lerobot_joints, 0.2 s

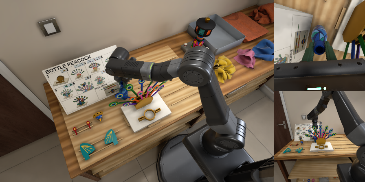R joints -38 45 63 0 72 107, 574 315 150, 0 0 -100, -93 -36 1, 27. Torso joints 377. Base. Camera 62 513 944, 46 -27 -85, -48 -88 2
{"j1.pos": -37.7, "j2.pos": 45.5, "j3.pos": 62.6, "j4.pos": 0.0, "j5.pos": 72.1, "j6.pos": 106.7, "grip.pos": 24, "t1.pos": 376.6, "forward.pos": 0.0, "left.pos": 0.0, "turn_left.pos": 0.0}

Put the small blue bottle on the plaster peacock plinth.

{"j1.pos": -37.6, "j2.pos": 45.1, "j3.pos": 62.7, "j4.pos": 0.1, "j5.pos": 72.1, "j6.pos": 106.7, "grip.pos": 19, "t1.pos": 376.7, "forward.pos": -0.1, "left.pos": 0.1, "turn_left.pos": 0.0}
